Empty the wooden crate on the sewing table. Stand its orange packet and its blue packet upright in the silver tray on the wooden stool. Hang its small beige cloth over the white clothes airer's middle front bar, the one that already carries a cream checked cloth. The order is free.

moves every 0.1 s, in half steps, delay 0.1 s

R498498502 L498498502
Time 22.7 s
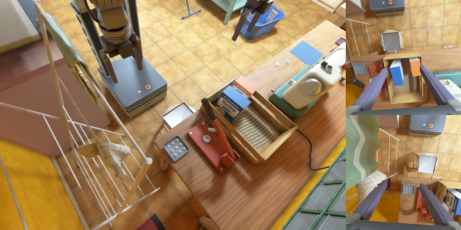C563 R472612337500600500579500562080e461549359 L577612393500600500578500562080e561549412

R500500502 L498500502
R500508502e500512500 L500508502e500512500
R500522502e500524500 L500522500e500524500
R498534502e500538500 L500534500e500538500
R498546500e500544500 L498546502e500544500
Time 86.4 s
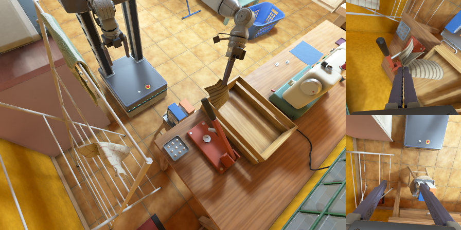C563 R447659397500600500579500562080e435596419 L563643355484574434506567574002e558596416

L445472502492480536500
L443470500494482536500
L429470500494486538500
L413468499497490539500
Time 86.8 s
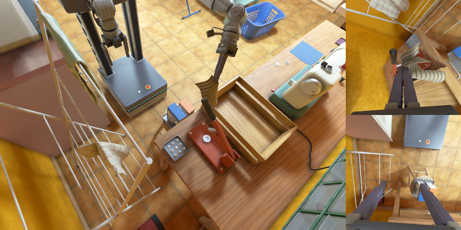C563 R447659397500600500579500562080e435596419 L552638355476566428479568570002e552596420

L394468500497496539500
L385468502499502539500
L379466503501504538500
L379464503501504538500
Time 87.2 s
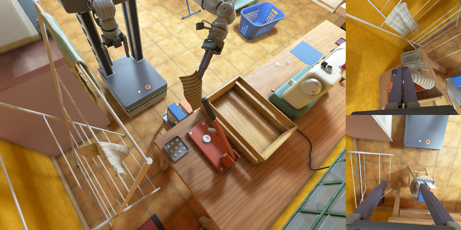C563 R447659397500600500579500562080e435596419 L532632355463557426459561568003e542596422

L381460505501504538500
L383456504499504539500
L385452504499504539500
L387450504501504540500
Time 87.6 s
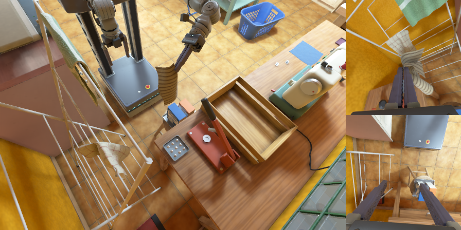C563 R447659397500600500579500562080e435596419 L508625356448545428446548569002e529596422

L387446504501506540500
L391442505499506541500
L395440504499504541500
L399438506501504542500
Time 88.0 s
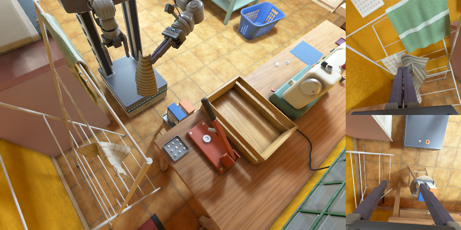C563 R447659397500600500579500562080e435596419 L486615356435529430437532571002e516596423

L401436505501504542500
L408436506499504541500
L419440504498504537500
L434446504500504533500
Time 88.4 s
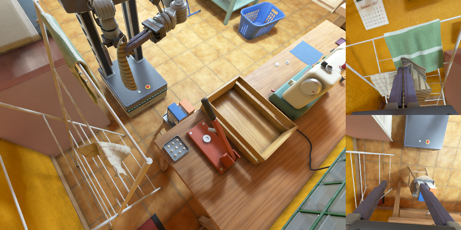C563 R447659397500600500579500562080e435596419 L466603357428511432433512573002e503596423

L454460504500502524500
L472474503501500516500
L488486502499500508500
hold
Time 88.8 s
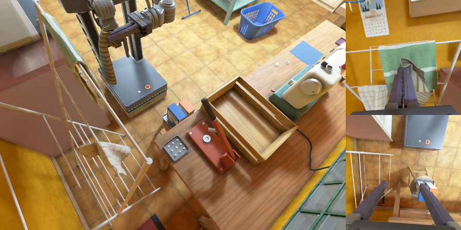C563 R447659397500600500579500562080e435596419 L456595357426498433433500574002e495596423

hold
hold
hold
hold
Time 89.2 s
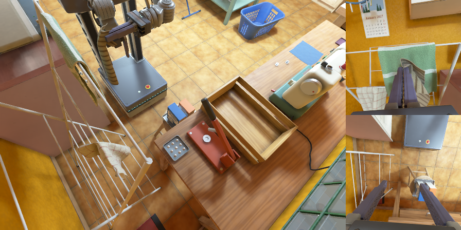C563 R447659397500600500579500562080e435596419 L455595357426497433433500574002e495596423

R500502502 L500502502
R500512502e500512500 L500512502e500512500
R500524502e500526500 L500524500e500526500
R500536500e500538500 L500536500e500538498
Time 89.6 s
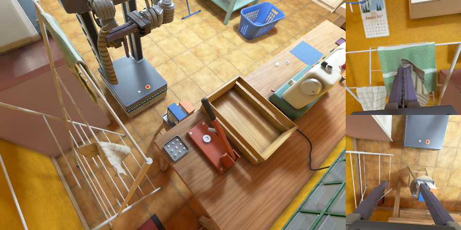C563 R447660397500600500579500562080e434597419 L455596357426497433433500574002e495597423

R500548500e500544500 L500548500e500544500
R500556500e500548500 L500556502e500548500
R500560502e500548500 L500560502e500548500
R500560502e500548500 L500558502e500548500
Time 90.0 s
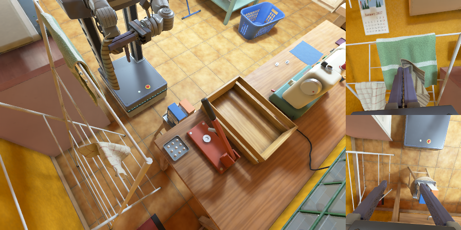C563 R447669397500600500579500562080e434606419 L455605357426498433433500574002e495606423

R500558500e500548500 L500554500e502548500
R502560500e500548500 L502554500e502548500
R502560500e500548500 L500552500e500548500
R500558502e500548500 L500550502e500548500
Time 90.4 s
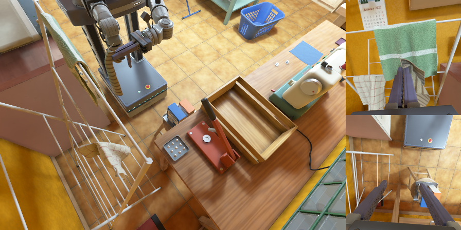C563 R447679397500600500579500562080e434616419 L455615357426499433433500574002e495616423

R500560502e500548500 L500550502e500548500
R500560502e500548500 L500552502e500548500
R500558500e500548500 L500552500e500548500
R500560500e500548500 L500552500e500548500
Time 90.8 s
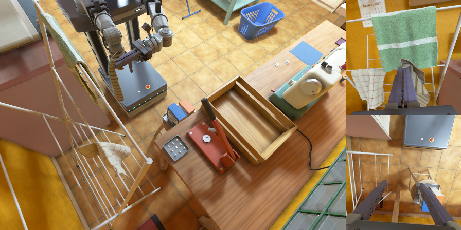C563 R447689397500600500579500562080e435626419 L455625357426499433433500574002e495626423

R500558500e500548500 L500550500e502548500
R500558500e500548500 L500550502e500548500
R500556500e500548500 L502548502e500548500
R500548502e500548500 L502542502e500548500
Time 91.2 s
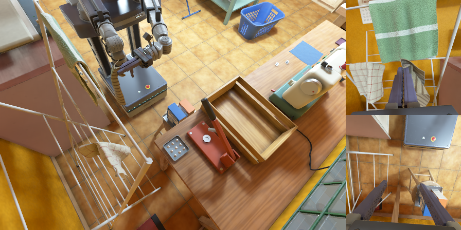C563 R447699397500600500579500562080e435636419 L455635357426498433433500574002e495636423

R500536502e500538500 L500530500e500538500
R500518502 L500514500
L500502502500500500500
R500496500
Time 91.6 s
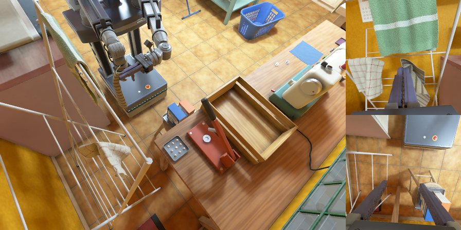C563 R447706397500600500579500562080e434644419 L455642357426497433433500574002e495644423

hold
L500498500
hold
hold
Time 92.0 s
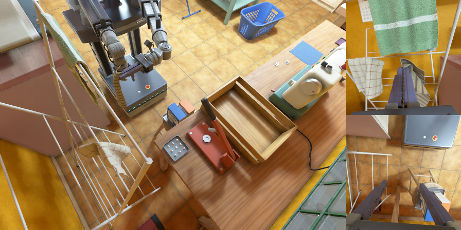C563 R447706397500600500579500562080e434643419 L455642357426497433433500574002e495643423

hold
hold
hold
hold
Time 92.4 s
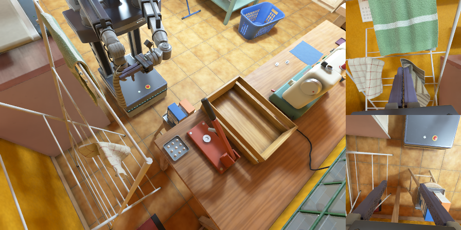C563 R447706397500600500579500562080e434643419 L455642357426497433433500574002e495643423

hold
hold
hold
hold
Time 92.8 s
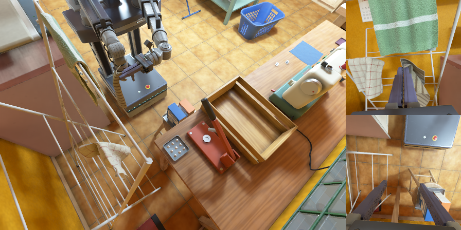C563 R447706397500600500579500562080e434643419 L455642357426497433433500574002e495643423

hold
hold
R498498500 L498498498
R481498493 L486496490
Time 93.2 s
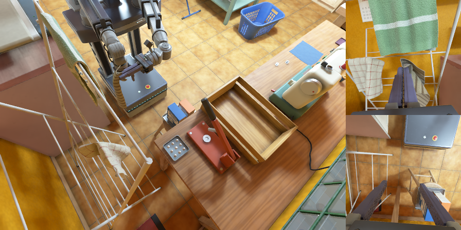C563 R447706397500600500579500562080e434643419 L455642357426497433433500574002e495643423

R458498483 L470496477
R430498470 L446496461
R410498463 L430494449498500502500
R398498461 L423492444
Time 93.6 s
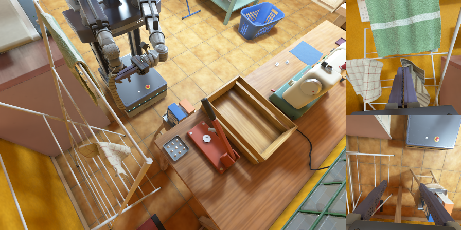C563 R439706394500600500579500562080e429643416 L449642353426497433433500574002e490643419

R396498465 L423492444498500502500
R404498472 L425484444497500505500
R415498478 L427476444493500507500
R438498484 L429468445490500510500
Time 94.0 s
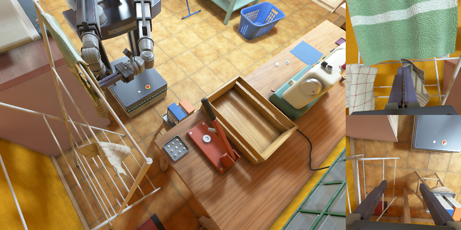C563 R419706387501600500579499562080e413643411 L434640342426494433433500574002e478643408

R462498490 L430462447490500512500
R483498495 L432456447486500515500
R496498499 L434448449485500517500
L441440454481500522500
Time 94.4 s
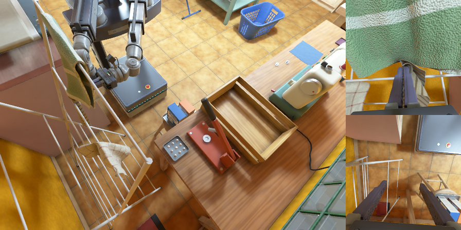C563 R410706384501600500579499562080e406643409 L420633330427484434433500574002e465643397

L448434460480500524500
L458430469478500524500
L467428475478500526500
L474428480476500527500
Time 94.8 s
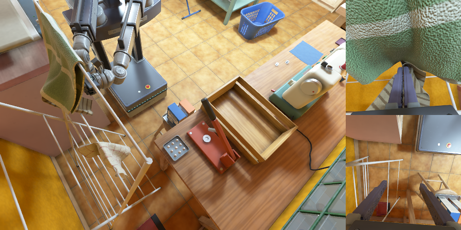C563 R410706384500600500579500562080e407643409 L409622322430465438433500574002e454643386

L481430483476498527500
L483436487478500524500
L488448492481500522500
L493462495486500515500
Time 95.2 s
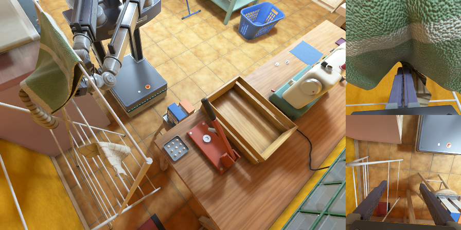C563 R410706384500600500579500562080e407643409 L404609318438444444433500574002e445643377

L496476499492500510500
L503498504500500500500
L509518506509500492500
L516538511515500483500
